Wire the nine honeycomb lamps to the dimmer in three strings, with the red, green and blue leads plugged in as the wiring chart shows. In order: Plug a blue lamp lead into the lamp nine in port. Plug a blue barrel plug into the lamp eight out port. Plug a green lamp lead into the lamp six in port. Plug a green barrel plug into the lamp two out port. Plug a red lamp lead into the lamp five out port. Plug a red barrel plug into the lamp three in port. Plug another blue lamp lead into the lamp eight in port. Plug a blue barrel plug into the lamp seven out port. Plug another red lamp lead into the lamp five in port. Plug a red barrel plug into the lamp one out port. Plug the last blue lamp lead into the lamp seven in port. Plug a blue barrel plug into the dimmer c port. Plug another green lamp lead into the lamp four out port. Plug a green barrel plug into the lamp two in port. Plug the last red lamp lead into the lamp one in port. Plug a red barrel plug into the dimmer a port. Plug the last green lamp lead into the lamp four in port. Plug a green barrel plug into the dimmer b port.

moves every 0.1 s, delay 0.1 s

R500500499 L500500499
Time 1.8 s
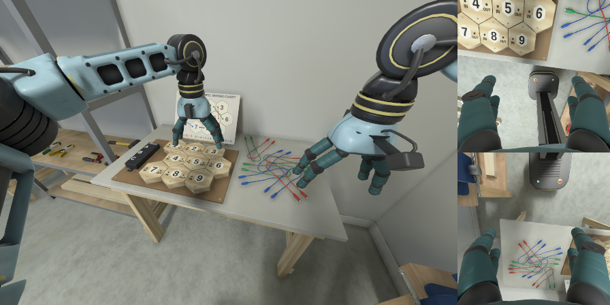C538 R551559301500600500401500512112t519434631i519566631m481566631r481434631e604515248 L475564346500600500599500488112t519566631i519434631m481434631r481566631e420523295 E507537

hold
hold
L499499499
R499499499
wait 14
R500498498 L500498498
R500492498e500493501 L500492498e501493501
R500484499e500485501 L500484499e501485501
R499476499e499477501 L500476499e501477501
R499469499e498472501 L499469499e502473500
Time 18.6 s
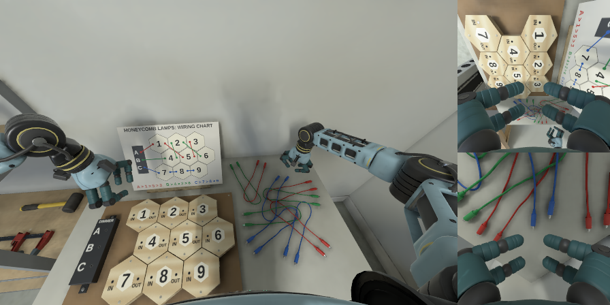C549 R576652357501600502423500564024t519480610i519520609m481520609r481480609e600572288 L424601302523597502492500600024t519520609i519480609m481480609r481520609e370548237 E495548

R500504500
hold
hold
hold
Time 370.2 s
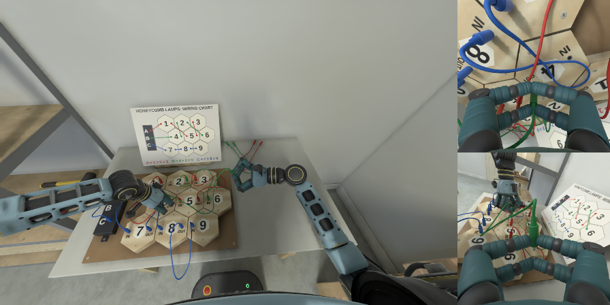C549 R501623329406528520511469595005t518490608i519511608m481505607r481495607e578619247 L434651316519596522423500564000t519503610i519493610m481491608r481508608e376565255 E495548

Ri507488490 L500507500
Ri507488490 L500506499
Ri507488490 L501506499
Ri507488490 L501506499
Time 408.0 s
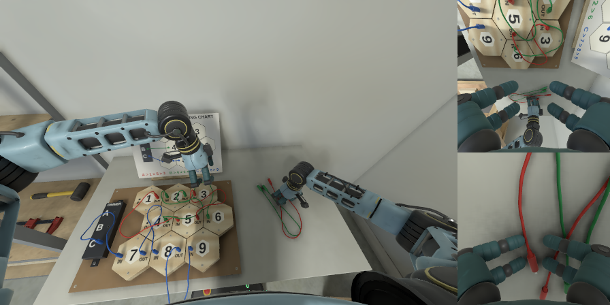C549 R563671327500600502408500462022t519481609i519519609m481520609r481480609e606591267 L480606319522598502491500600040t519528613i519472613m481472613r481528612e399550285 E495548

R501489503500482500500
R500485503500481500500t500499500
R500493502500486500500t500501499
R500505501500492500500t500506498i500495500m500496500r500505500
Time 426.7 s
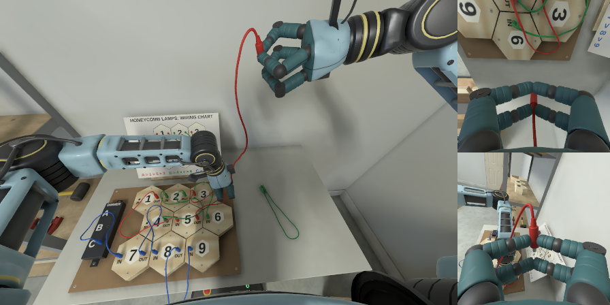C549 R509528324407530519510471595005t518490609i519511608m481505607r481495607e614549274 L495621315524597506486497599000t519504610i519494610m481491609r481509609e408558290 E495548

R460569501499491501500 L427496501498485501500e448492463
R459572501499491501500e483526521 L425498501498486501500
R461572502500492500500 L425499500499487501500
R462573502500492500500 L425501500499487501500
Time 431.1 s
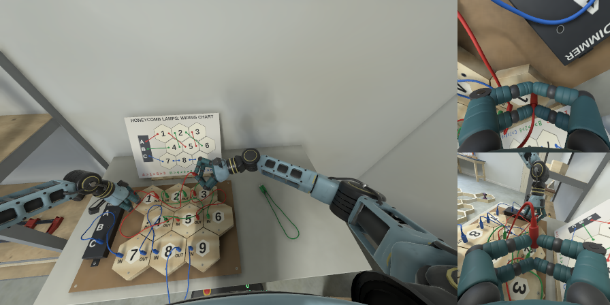C549 R466622327405527485477473594005t519490608i519511608m481505607r481495607e578595289 L399656320519596519424503565000t519504610i519494610m481492608r481509608e373563247 E495548

Lt500495496i500508494m500506497r500494498
L501505498t500496498i500506496m500504500r500496500
L501501498499500500500m500504500
L501497498t500496497
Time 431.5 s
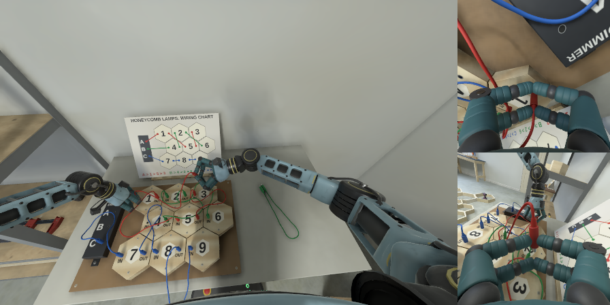C549 R466622327405527485477473594005t519490608i519511608m481505607r481495607e578595290 L399656320519596519424502565000t519505610i519494610m481492607r481509606e372563247 E495548

L501494498
Lt500495497i500507495m500505498r500495499
Lt500495496i500508494m500506497r500494497
Lm500507496
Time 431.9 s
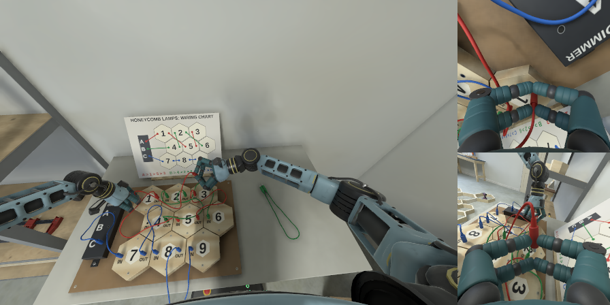C549 R466622326405527485477473594005t519490608i519511608m481505607r481495607e579595289 L399655319519596518424503565000t519504610i519494611m481491609r481509609e373562245 E495548

Lt500494496i500509493m500507495r500493495
Lt500494496i500510493r500492495
hold
Lt500496496i500508494m500506495r500494495
Lt500504498i500499496m500499497r500501497
Rt500507495i501487490 Lt500512499i500490498m500491499r500509499
L501497499t500512500i500486500m500489500r500511500
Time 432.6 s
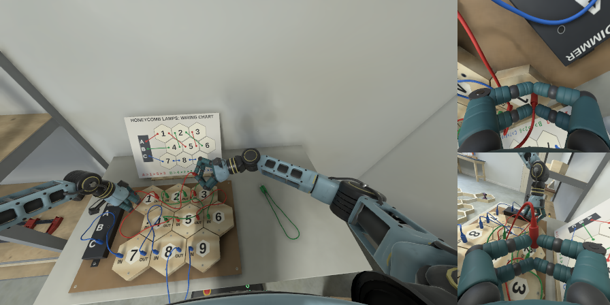C549 R466622326405527485477473594005t519490608i519511608m481505607r481495607e579595289 L399655319519596518424503565000t519507609i519493609m481490609r481510609e373562245 E495548

Lt500511501i500489501m500490501
L500498499m500495500
L500495499m500498500
L501491499
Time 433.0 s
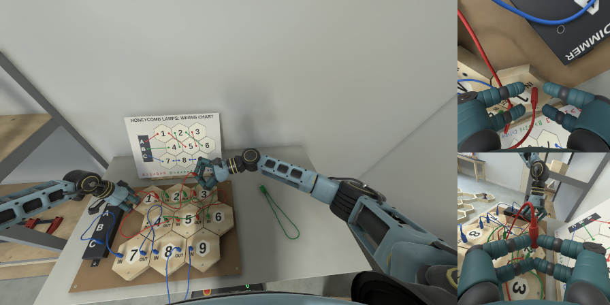C549 R466622326405527485477473594005t519490608i519511608m481505607r481495607e579595289 L399654319519596518424503565023t519520609i519481609m481480609r481520609e373562245 E495548

L501481499
L501469499
Ri501487489 L506455498502499499500
Ri501487489 L514443498505498498500
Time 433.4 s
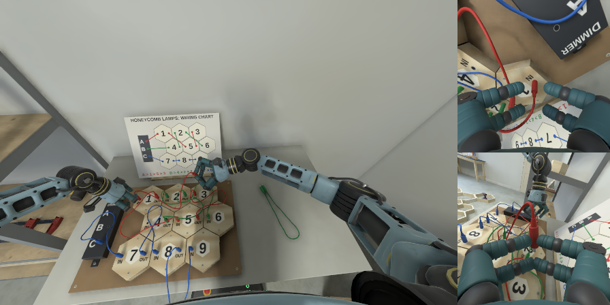C549 R466622326405527485477473594005t519490608i519511608m481505607r481495607e579595289 L399645319519596519424503565023t519520609i519480609m481480609r481520609e372560241 E495548

Ri501487490 L526438496507497496500
Ri501487490 L538438495508497495500
Ri501487490 L548443494508497494500
Ri501487490 L556449493508497495500
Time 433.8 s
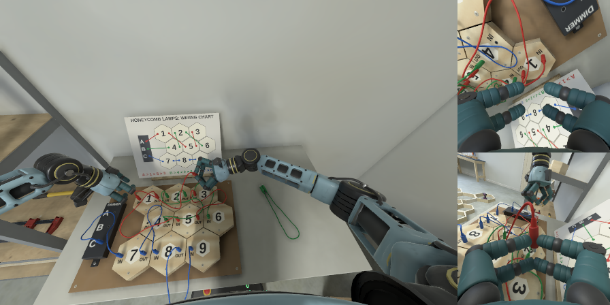C549 R466622327405527485477473594005t519490608i519511608m481505607r481495607e579595289 L410625319523593528421501562023t519520609i519480609m481480609r481520609e370556234 E495548

Ri501487490 L561455494508497495500
Ri501487490 L565459494507498495500
Ri501487490 L568464495507498494500
Ri501487489e500500500 L570468495508498494500e504495530
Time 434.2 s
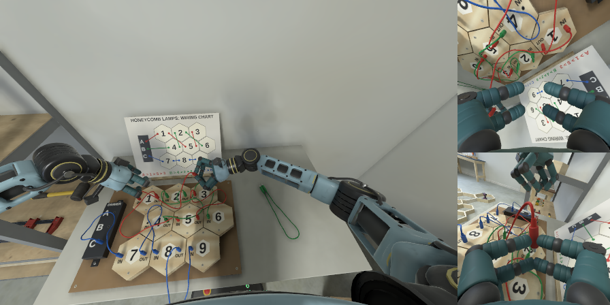C549 R466622327405527485477473594005t519490608i519511608m481505607r481495607e579595289 L428612317526590536420499559023t519520609i519480609m481480609r481520609e370555234 E495548

Ri501487489 L572475496508497494500
Ri501487490 L574481498509497493500
Ri501487490 L567489500509497493500
Ri501487490 L554496501508498494500
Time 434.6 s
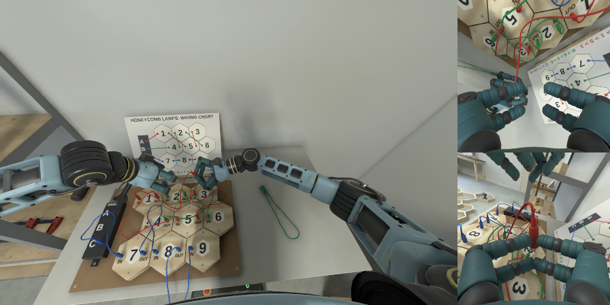C549 R466622327405527485477473594005t519490608i519511608m481505607r481495607e578595289 L454604317530583546417499556023t519520609i519480609m481480609r481520609e373554250 E495548

Ri501487489 L536500501506499495500
Ri501487489 L519501500
Ri501487490
Ri501487490
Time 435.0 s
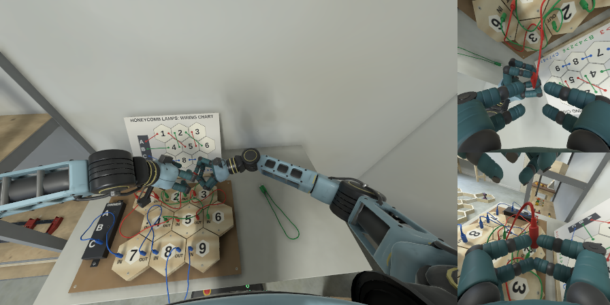C549 R466622326405527485477473594005t519490608i519511608m481505607r481495607e578595289 L463604317533580551416499555023t519520609i519480609m481480609r481520609e376555256 E495548

Ri501487490 L501500499
Ri501487489
Ri501487489
Ri501487490
Ri501487490
Ri501487489
Ri501487489 L500500499
Ri501487490 L500501499
Ri501487490
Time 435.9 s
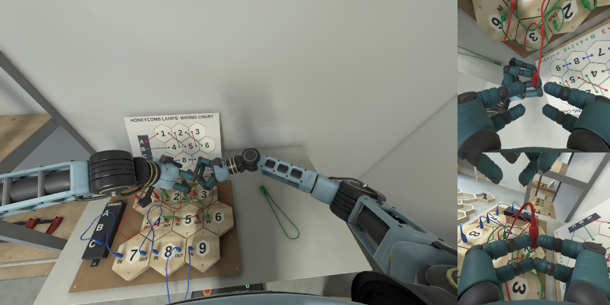C549 R466622326405527485477473594005t519490608i519511608m481505607r481495607e579595289 L463604318533579551417500555023t519520609i519480609m481480609r481520609e376555257 E495548

Ri501487489 L500500498
Ri501487489
Ri501487489
Ri502487490
Ri502487490 L501500500
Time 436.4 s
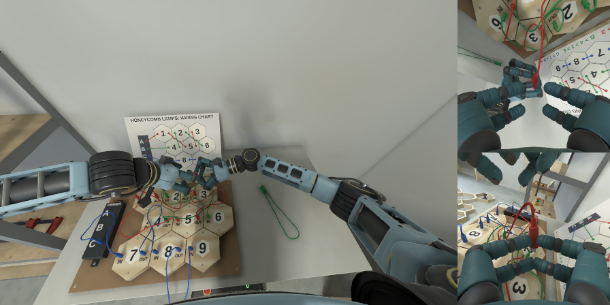C549 R466622326405527485477473594005t519490608i519511608m481505607r481495607e579595289 L463604317533579551417500555023t519520609i519480609m481480609r481520609e376555256 E495548

Ri502487489 L502506502
Ri502487489 L504514505500500501500
Ri502487490 L506522507e506505513
Ri502487490 L507526509
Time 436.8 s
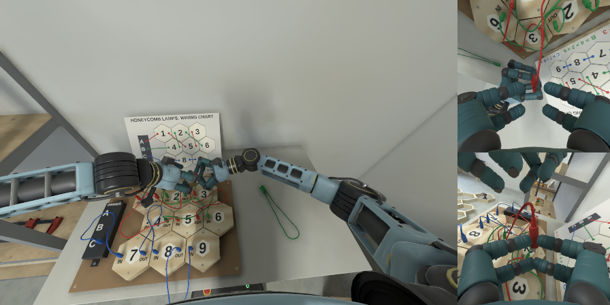C549 R466622327405527485477473594005t519490608i519511608m481505607r481495607e579595289 L463607319533579551417499555023t519520609i519480609m481480609r481520609e376556258 E495548

Ri502487489 L507524508
Ri502487489 L506519506
Ri502487489 L504512503
Ri502487490 L502507501
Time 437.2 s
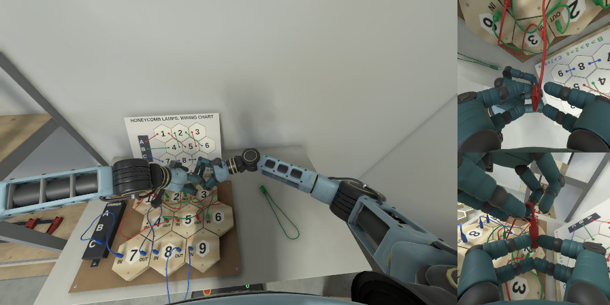C549 R466623326405527485477473594005t519490608i519511608m481505607r481495607e578595289 L466615322533580551417499555023t519520609i519480609m481480609r481520609e379559262 E495548

Ri502487490
Ri502487489
Ri502487489
Ri502487489
Ri502487490
Ri502487490
Ri502487489
Ri502487489
Ri502487489 L501500500500500501500t500495500i500505500m500505500r500495500
Ri502487490 L502502500500499502500
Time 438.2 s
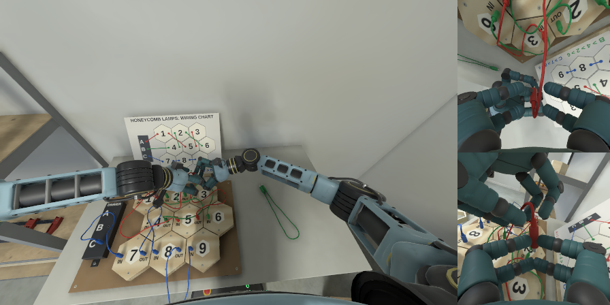C549 R466623326405527485477473594005t519490608i519511608m481505607r481495607e578595289 L466616322533580551417499555023t519520609i519480609m481480609r481520609e379560263 E495548

Ri502487490 L502502500t500495500i500505500m500505500r500495500
Ri502487489 L502502500t500495500i500505500m500505500r500495500
Ri502487489 Lt500495500i500505500m500505500r500495500
Ri502487489 Lt500495500i500505500m500505500r500495500
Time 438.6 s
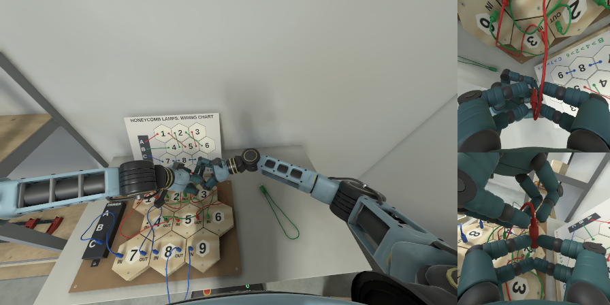C549 R466623326405527485477473594005t519490608i519511608m481505607r481495607e578595289 L466617322531580551416498554012t519514609i519486609m481486609r481515609e380560264 E495548

Ri502487489 Lt500495500i500505500m500505500r500495500
Ri502487489 Lt500495500i500505500m500505500r500495500
Ri502487490 Lt500495500i500505500m500501500r500499500
Ri502487490 Lt500495500i500505500m500499500
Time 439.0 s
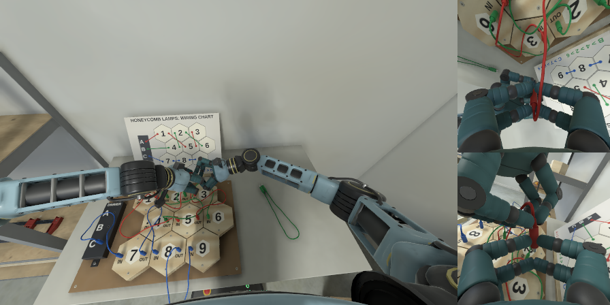C549 R466623326405527485477473594005t519490608i519511608m481505607r481495607e578595289 L466617322531580551416498554000t519507609i519492609m481491610r481510610e380560264 E495548

Ri502487489 Lt500494499i500506499r500500499
Ri502487489 Li500506499r500500499
Ri502487489 Lt500497497i500504496m500503498r500497498
Ri502487490 Lt500496495i500507493m500507496r500494496
Ri502487490 Lt500494494i500510491m500509494r500491494
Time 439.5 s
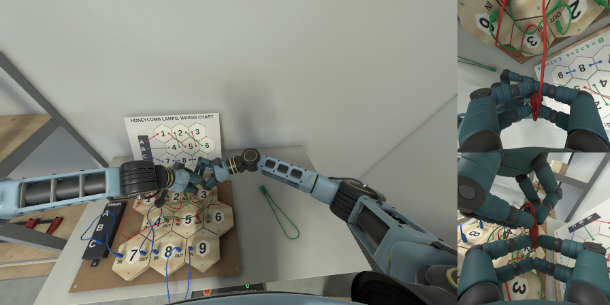C549 R466623326405527485477473594005t519490608i519511608m481505607r481495607e578595289 L466617322531580551416498554000t519505610i519494610m481491609r481509609e380560264 E495548

Ri502487489
R501499499500499500500t500506496i501490492m500493494r500507494 Lr500492495
R501499499499496498500t500502499i501497498m500497498r500503498
R501499499498492497500t500499500i500501500m500501500r500499500
R501499499498493497500t500497500i500503500m500503500r500497500
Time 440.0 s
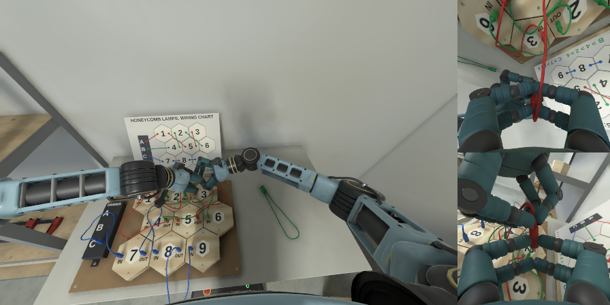C549 R466622326406528481473474593007t519489609i519513609m481506607r481494608e577594290 L466617322531580551416498554000t519504610i519494610m481492609r481509609e380560264 E495548

Rt500495500i500505500m500505500r500495500
Rt500490500i500510500m500512501r500488501
Rt500492500i500507500
Rt500496500i500503500m500508501r500492501
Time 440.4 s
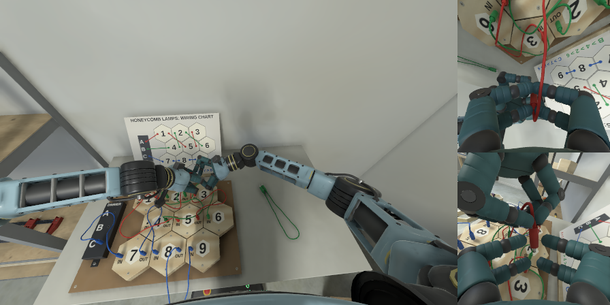C549 R466622326407529477469476592021t519482609i519519609m481514608r481486608e576593291 L466617322531580551416498554000t519504610i519494610m481492609r481509609e380560264 E495548

hold
Rr500498500
Rm500501500
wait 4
R500500498
hold
hold
R500500499
hold
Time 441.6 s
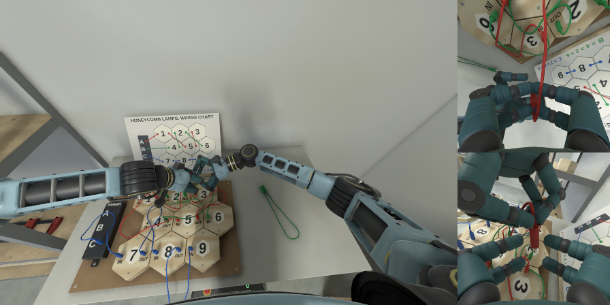C549 R466623326407529477469476592025t519480609i519521609m481520609r481480609e576593291 L466617322531580551416498554000t519504610i519494610m481492609r481509609e380560264 E495548

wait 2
R508497500 L491498497498501502500
R516495502 L479496496496502503500
R528491506 L458495492493502505500
R539489508502499499500 L442495489492502505500
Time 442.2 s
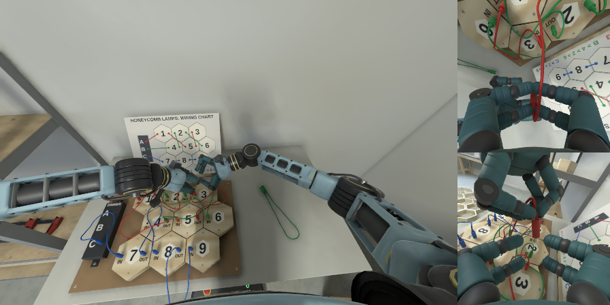C549 R469622327407529477469476592025t519480609i519521609m481520609r481480609e577593290 L462616322530582548417497556000t519504610i519494610m481492609r481509609e379559262 E495548

R552497512510496495500e530483497 L430497486492502505500
R562507514519493490500 L426499485493503505500
R568516516527490485500 L425502485493503505500
R571521517531487482500 L425504485493502505500
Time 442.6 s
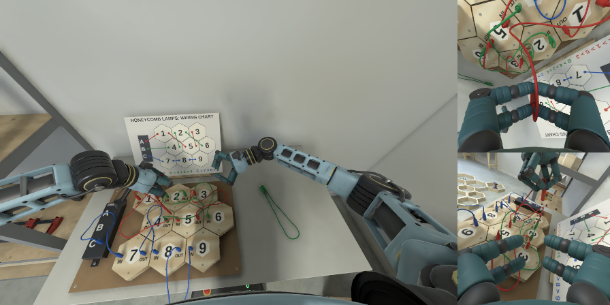C549 R489623332412542478462463585025t519480609i519521609m481520609r481480609e590587289 L436616317526588539419498559000t519504610i519494610m481492609r481509609e371556239 E495548

R571524517533484480500 L424507485493502505500
R570527517534480477500 L424511484494502505500
R568530516535475474500e515479499 L425515484494502505500
R565532515535470471500e510480502 L426519484493502505500
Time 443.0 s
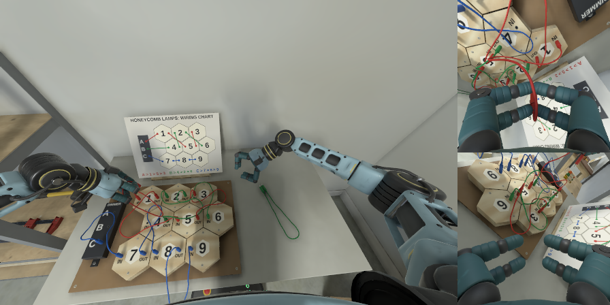C549 R510631337427565482440449561025t519480609i519521609m481520609r481480609e596582287 L413619313523592533420498561000t519504610i519494610m481492609r481509609e370555227 E495548

R559534514534465469500e504483505 L429525484493502505500
R552536512532461466500e498486508 L432531485492502505500
R541538510529458464500 L440542487492502505500
R529537507525457463500 L450550489492502506500
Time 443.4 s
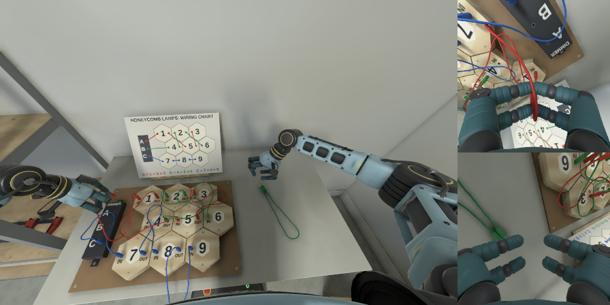C549 R530643342460591490408461511025t519480609i519520609m481520609r481480609e598576288 L390627308519595525422499563000t519504610i519494610m481492609r481509609e370555221 E495548

R518530505518463468500 L466548492493502505500
R509522503511472475500 L481539495495502504500
R504512501506483485500 L492524497497501503500
hold
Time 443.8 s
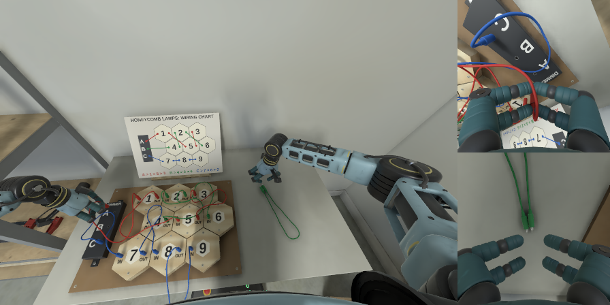C549 R537653343495600500405496469025t519480609i519520609m481520609r481480609e593575292 L379643306516597517424501565000t519504610i519494610m481492609r481509609e370556226 E495548

hold
R501500499501499499500
R500500499
hold
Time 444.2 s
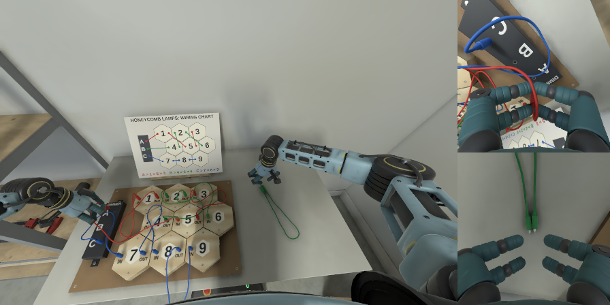C549 R537654343499600502407500464025t519480609i519520609m481520609r481480609e591575293 L378644306514598516424500565000t519504610i519494610m481492609r481509609e370557228 E495548

hold
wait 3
L502499499
hold
hold
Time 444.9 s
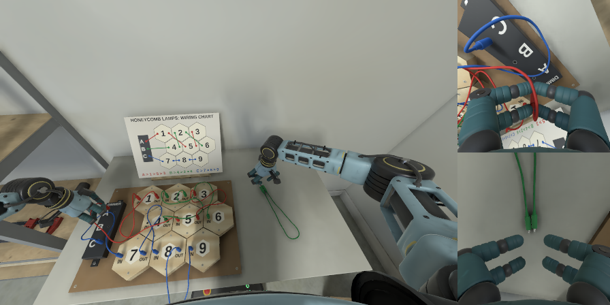C549 R537654343500600502407500464025t519480609i519520609m481520609r481480609e591576293 L378644306514598516424500565000t519504610i519494610m481492609r481509609e370557228 E495548

hold
R497508498500499500500 L501506499
R494518497 L501513499499500500500
R490530496500498500500 L501517499
R490536496 L500516500
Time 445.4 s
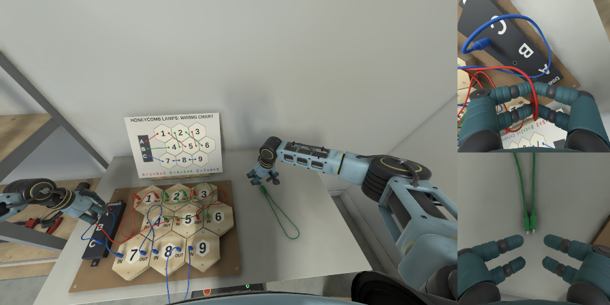C549 R535658343500600502407500464025t519480609i519520609m481520609r481480609e589578294 L378647306515598516424501565000t519504610i519494610m481492609r481509609e370557230 E495548

R493533497 L500512500
R496526497500499501500 L501509499
R496518497 L501506499
R493513496 L501505499500500501500
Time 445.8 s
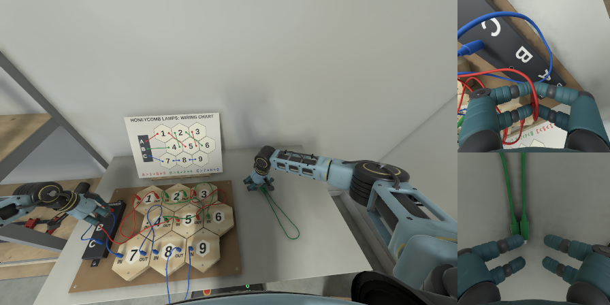C549 R533667342500600501407500462025t519480609i519520609m481520609r481480609e585582294 L378651306515598515424501565000t519504610i519494610m481492609r481509609e370558231 E495548

R489509494 L501505499
R485507493t500500501 L501506499
R490505495 L501508500
R497501498 L501509499
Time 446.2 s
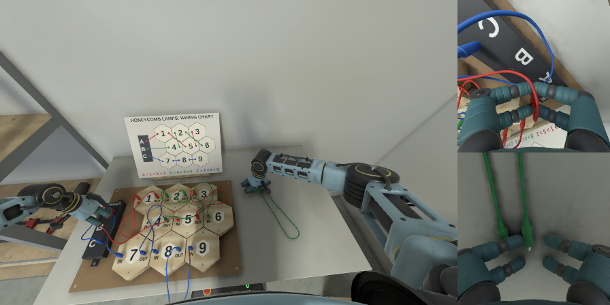C549 R529671341499600501408500462024t519480608i519520608m481520609r481480609e582584295 L378653306514598515424501565000t519504610i519494610m481492609r481509609e370559233 E495548

R502501499i500500501 L501511499
Rt500500501 L501513499
L501512499i500509493m500507496
Lt500495497i500508495m500506498r500494498
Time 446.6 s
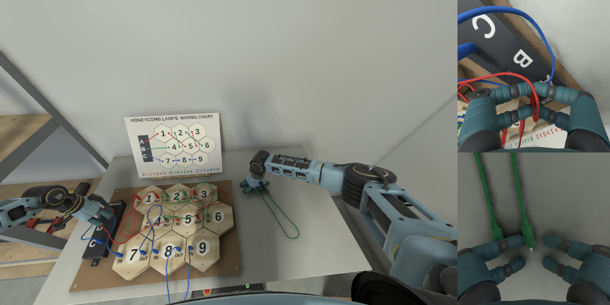C549 R528671341499600501408500462023t519481608i519520609m481520609r481480609e582584295 L378656306514598516424500565000t519504610i519494610m481492607r481509607e370559234 E495548

L501505498t500496498i500506496m500504500r500496500
Rt500498501 L501501498t500496497
L501500499
Rt500498502i500501501
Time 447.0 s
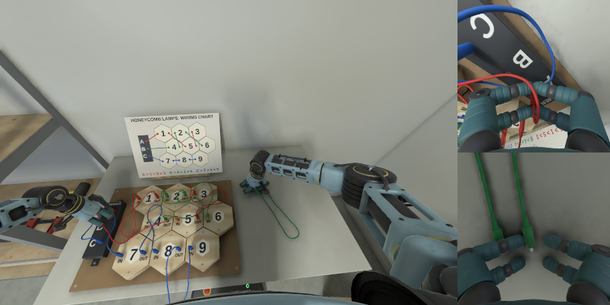C549 R528671341499600501408500462023t518481608i519520609m481520609r481480609e582584295 L378656306514598516424501565000t519505610i519494610m481492607r481509607e370559234 E495548

R501501500 L501501499i500507495m500505499r500495499
Ri500501502 Lt500495497i500508495m500506498r500494498
Rt500498502 Lt500495496i500508494m500506497r500493497
Lt500494496i500509494m500507497
Rt500497502 L501500499t500494495i500509493m500507496r500492496
L501497499
Ri500502501 L501495499
